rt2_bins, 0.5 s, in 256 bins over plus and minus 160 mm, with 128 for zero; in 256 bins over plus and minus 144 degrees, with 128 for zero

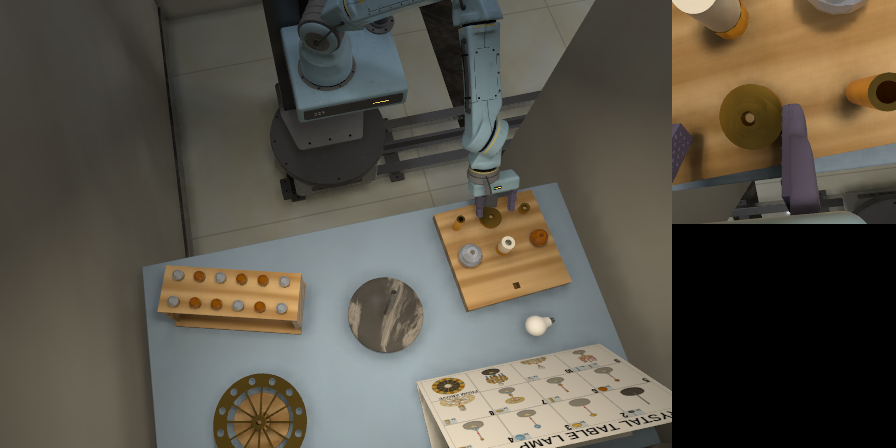R 627 254 834, 58 -1 -81, 0 -100 1, 65. Base. Camera 996 -148 1947, -35 6 -94, 21 98 -2

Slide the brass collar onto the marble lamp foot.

0 133 130 104 128 128 128 25 128 128 128
